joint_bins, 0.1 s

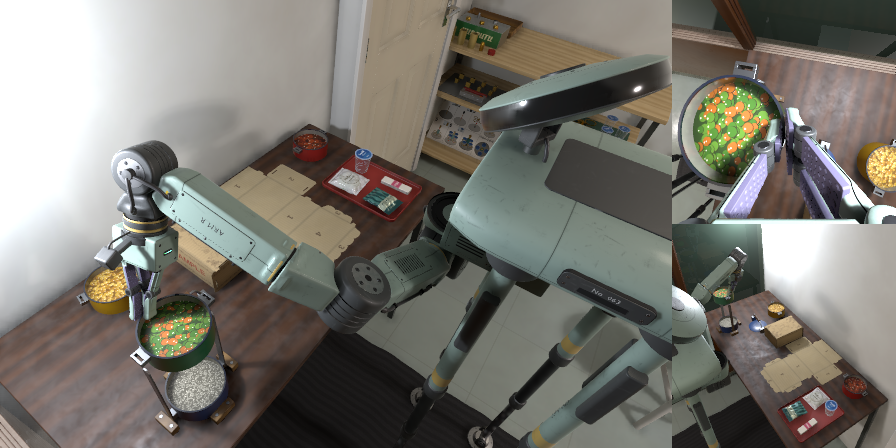R joints -85 112 73 69 99 115 -79, 573 506 283, -12 37 -92, 98 17 -6, 3. Torso joints 595. Base. Camera 130 686 925, 34 -60 -72, -83 -55 8

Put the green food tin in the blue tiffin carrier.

127 130 135 130 124 124 128 1 127 128 128 128
